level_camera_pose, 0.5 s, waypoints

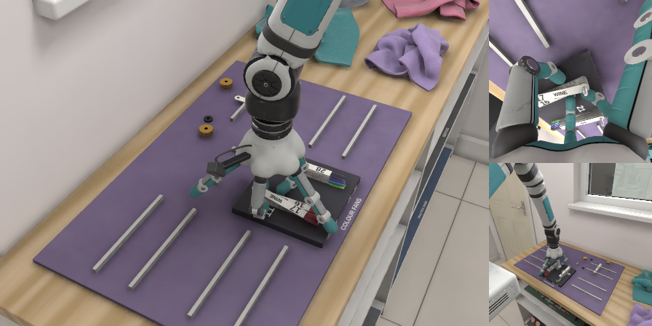R 43 686 676, 0 100 0, 33 0 94, 35, tips 0 -26 133, 113 -36 129, 15 20 133, -14 20 133, -112 -36 130. Base. Camera 713, 0 67 74, 100 -1 0
R511671419500600500533500594035t500500500i500500500m500500500r500500500l500500500 B500500500

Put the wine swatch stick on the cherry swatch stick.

R513671418501600500542499591020t500505499m495493499r503494499l499500498
